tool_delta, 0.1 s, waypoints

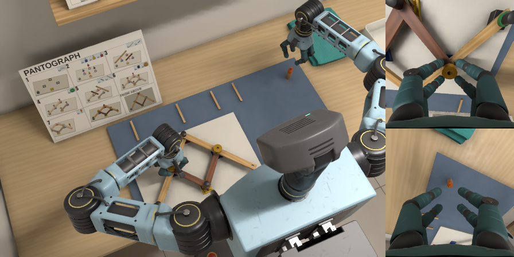R 351 1265 903, 0 100 -1, 73 -1 -69, 28, tips 19 -22 131, 19 23 131, -19 23 131, -19 -23 131. L -85 1340 514, 0 100 0, -88 0 -48, 20, tips 19 18 131, 19 -18 131, -19 -18 131, -19 17 131. Base. Camera 2242, -1 90 44, 100 1 0

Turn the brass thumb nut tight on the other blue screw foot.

R500500500500500500501t500500500i500500500m500500500r500500500 L500500500500500498501t500501500i500499500m500500500r500500500 B500500500
